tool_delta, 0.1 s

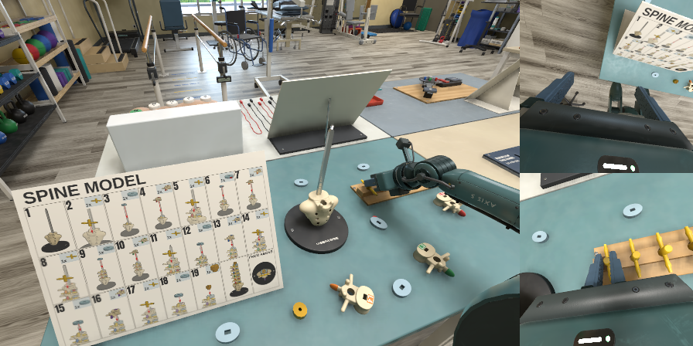R 336 474 561, -22 71 67, 95 0 32, 13. L -387 145 136, 0 100 0, 95 0 31, 110. Base. Head -18 38. Camera 525, 0 62 79, 100 0 0

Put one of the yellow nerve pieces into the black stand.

R500500500500500500487 B500500500
